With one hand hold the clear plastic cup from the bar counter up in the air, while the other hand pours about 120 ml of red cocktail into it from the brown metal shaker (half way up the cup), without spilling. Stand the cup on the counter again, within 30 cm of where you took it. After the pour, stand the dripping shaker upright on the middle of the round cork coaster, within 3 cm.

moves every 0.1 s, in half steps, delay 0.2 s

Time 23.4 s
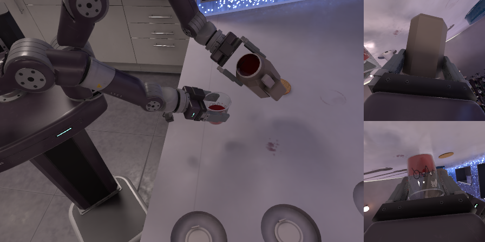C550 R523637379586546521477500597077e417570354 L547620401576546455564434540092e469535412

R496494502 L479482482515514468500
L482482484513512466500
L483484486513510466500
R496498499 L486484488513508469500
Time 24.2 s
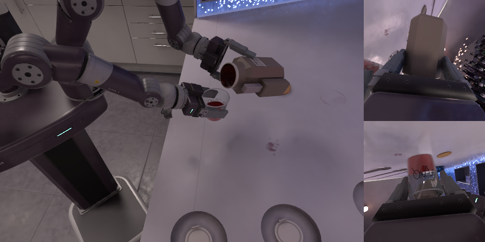C550 R522635380586546521476500597077e417569354 L540614394583519448529405511092e469539414

Le518498513
Le519494511
Le516496509
L496496499
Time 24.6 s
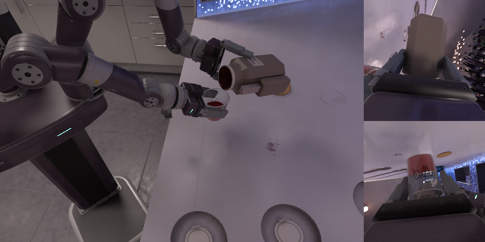C550 R522635380586546521476500597077e417569354 L540613393584515448522403508092e470539414

Le515496507
Le515496507
Le513496509
hold
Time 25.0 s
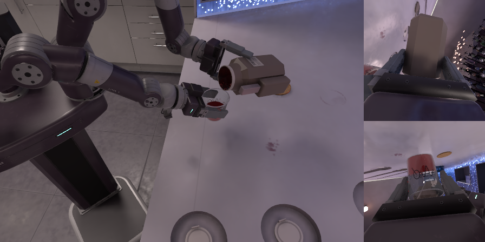C550 R522635380586546521476500597077e417569354 L540613393584515448522403508092e471539415

hold
hold
hold
hold
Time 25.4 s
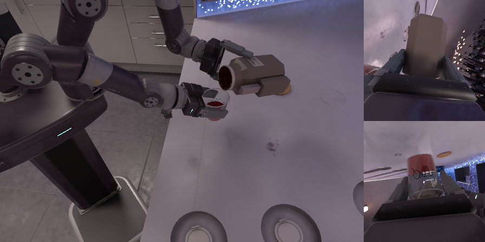C550 R522635380586546521476500597077e417569354 L540613393584515448522403508092e471539415

hold
L496492499502500489500
L494488498506500478500
L494490498507500477500
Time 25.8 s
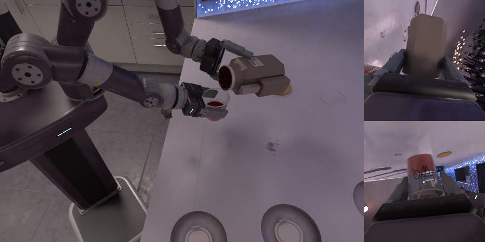C550 R522635380586546521476500597077e417569354 L540613393584515448522403508092e471540415

L493490499507500482500
L493490499505500485500
L494488498503500487500
L494488498502500489500
